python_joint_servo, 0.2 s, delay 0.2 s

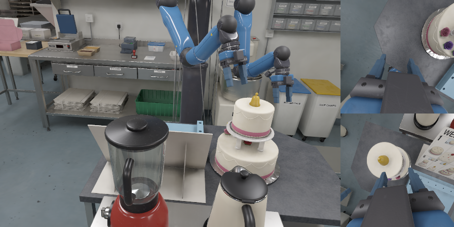R joints -23 43 89 1 -106 1, 665 29 366, 41 18 -89, 37 -93 -2, 60. L joints 19 4 123 3 -106 -5, 477 340 210, 35 7 -94, 22 -98 1, 62. Torso joints 804. Base. Camera 1598 -309 696, -89 8 -44, 7 100 3
right.servo_j([-0.393, 0.755, 1.559, 0.011, -1.847, 0.018])
right.gripper.move(0.060)
left.servo_j([0.327, 0.067, 2.147, 0.044, -1.855, -0.083])
left.gripper.move(0.062)
torso.move(0.804)
base.move(0.000, 0.000, 0.000)

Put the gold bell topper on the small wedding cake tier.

right.servo_j([-0.285, 0.573, 1.827, 0.002, -1.960, 0.037])
left.servo_j([0.325, 0.067, 2.149, 0.043, -1.855, -0.082])
